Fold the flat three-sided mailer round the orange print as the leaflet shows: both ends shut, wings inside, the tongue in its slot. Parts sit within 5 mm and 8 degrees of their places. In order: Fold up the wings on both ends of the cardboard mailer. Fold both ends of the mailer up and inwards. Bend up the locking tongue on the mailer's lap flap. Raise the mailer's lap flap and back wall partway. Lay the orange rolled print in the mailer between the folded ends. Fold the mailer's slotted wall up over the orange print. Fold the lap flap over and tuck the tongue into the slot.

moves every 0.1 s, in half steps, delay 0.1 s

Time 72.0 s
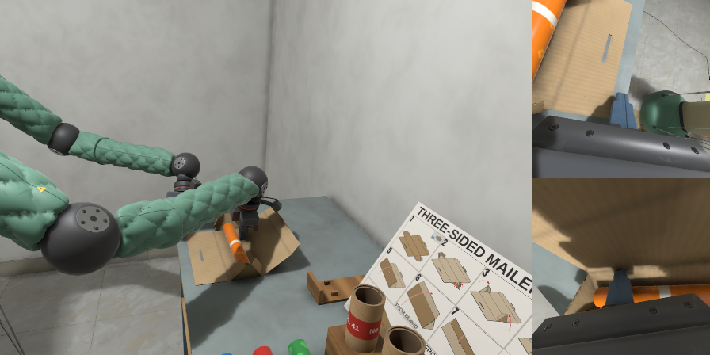C521 R488646501488596524526526407000e423576389 L443643495504581441405484472000e320598577

hold
L501500503
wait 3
L497506501
L497510501
L497518501
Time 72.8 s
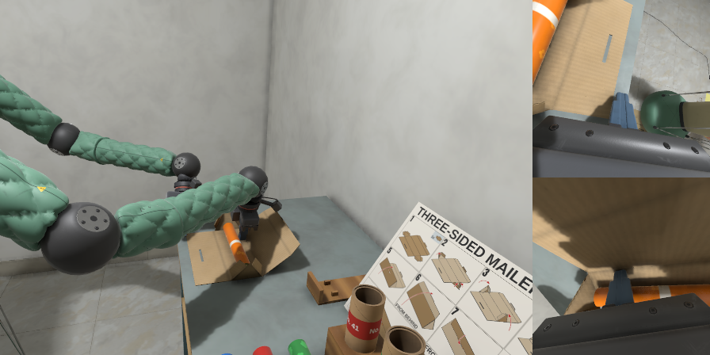C521 R488646501488596524526526407000e423576390 L443643495504581441405484472000e320597577

L499520502
L505516504
L513508507
L513506507
L509500505
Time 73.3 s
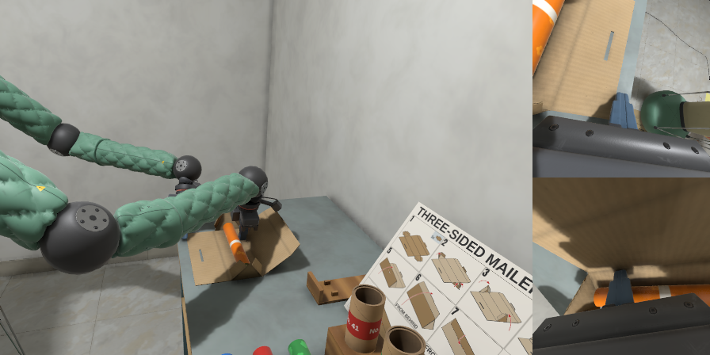C521 R488646501489597524526526407000e423576390 L444646495503581441405484472000e321598576

L507492505498500506500
L507480505495500513500
L509472505493498519500
L511470504493498521500e569484456
L513472505493500525500e575482450
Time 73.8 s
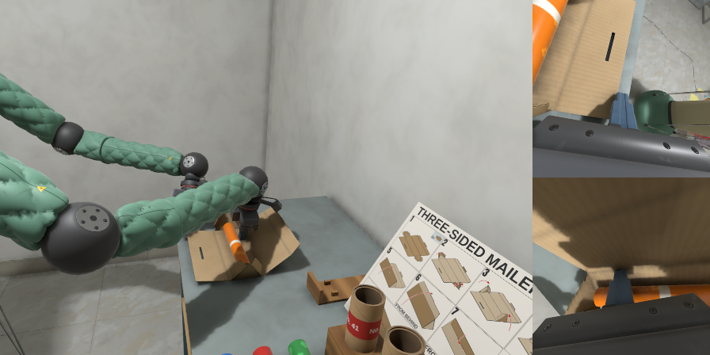C521 R488646501488596524526526407000e423576390 L445641496492578438409469473000e327595575

L515474505493500525500
L515482505495498515500
hold
hold
hold
